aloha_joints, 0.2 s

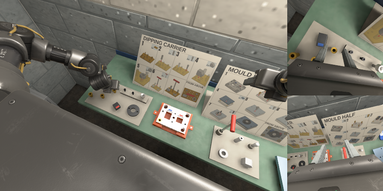R joints 122 28 -117 136 -69 -22 11, 510 -200 364, 57 3 -82, 6 -100 0, 60. L joints 69 57 -110 114 -44 -51 -29, 464 386 70, 45 15 -88, 31 -95 0, 48. Torso joints 910. Base. Head 25 58. Camera 113 29 731, 48 22 -85, 42 -91 0
[1.209, 0.996, -1.925, 1.996, -0.770, -0.888, -0.510, 0.44, 2.134, 0.489, -2.047, 2.370, -1.206, -0.389, 0.196, 0.54, 0.910, 0.000, 0.000, 0.000, 0.432, 1.017]

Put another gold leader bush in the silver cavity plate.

[1.171, 0.985, -1.930, 1.950, -0.701, -0.877, -0.567, 0.30, 2.134, 0.489, -2.047, 2.369, -1.206, -0.389, 0.196, 0.54, 0.910, 0.000, 0.000, 0.000, 0.430, 1.017]
